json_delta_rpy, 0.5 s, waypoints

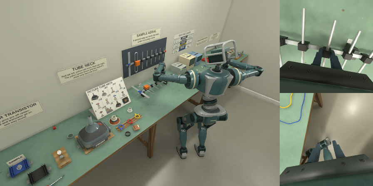R 341 -323 185, 0 0 -100, -37 -93 0, 40. L 476 381 106, 0 0 -100, 57 -82 0, 25. Base. Camera -1095 842 1113, 79 -10 -60, -12 -99 1

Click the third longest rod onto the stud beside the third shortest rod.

{"right": {"position": {"x": 0.6, "y": 0.7, "z": 0.1}, "rotation": {"roll": -0.1, "pitch": 0.0, "yaw": -0.2}}, "left": {"position": {"x": 0.0, "y": 0.0, "z": -12.0}, "rotation": {"roll": -0.3, "pitch": 0.0, "yaw": 0.0}, "grip": 0.14}}
